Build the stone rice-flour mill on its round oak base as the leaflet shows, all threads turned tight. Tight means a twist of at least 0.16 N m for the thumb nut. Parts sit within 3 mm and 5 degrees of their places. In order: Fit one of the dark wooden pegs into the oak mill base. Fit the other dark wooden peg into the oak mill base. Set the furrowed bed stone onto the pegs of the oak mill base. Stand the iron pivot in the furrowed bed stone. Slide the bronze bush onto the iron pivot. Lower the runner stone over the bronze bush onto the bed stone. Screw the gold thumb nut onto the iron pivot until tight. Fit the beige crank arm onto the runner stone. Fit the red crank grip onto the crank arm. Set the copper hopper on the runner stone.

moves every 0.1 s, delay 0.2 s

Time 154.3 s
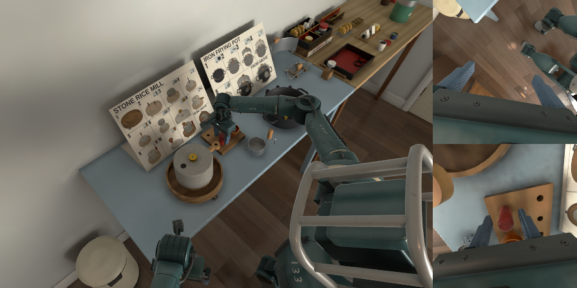C553 R511748443500600500430500571050e582681422 L484706294500600500599500488110e478640221

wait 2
R500500500500500500460
R500500500500500500460
R500500500500500500460
R500500500500500500463
hold
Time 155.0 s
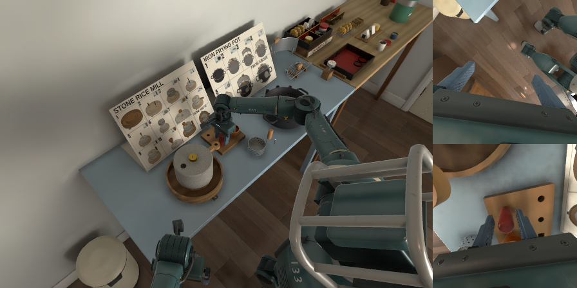C553 R511749443500600501430500571037e582681422 L484706294500600500599500488110e478640221

hold
hold
hold
R501489499
R501476499e503489501
R500464497e501484502
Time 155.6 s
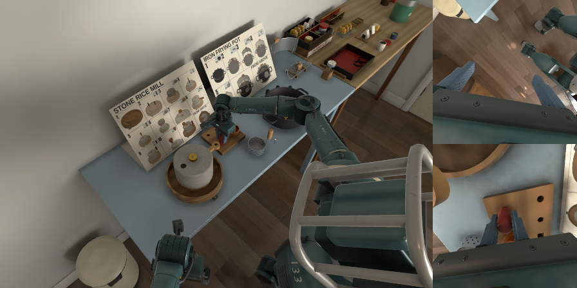C553 R511748443500600501430499571024e582681422 L484706294500600500599500488110e478640221

R498458496
R497454494
R495452491
R494454487
R493459482500499500500
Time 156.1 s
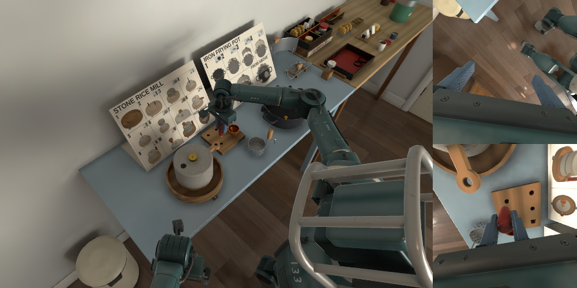C553 R510727440500600501430499571024e584674422 L484706294500600500599500488110e478641221

R491469477
R490481472
R488493468
R488503467
R492511476
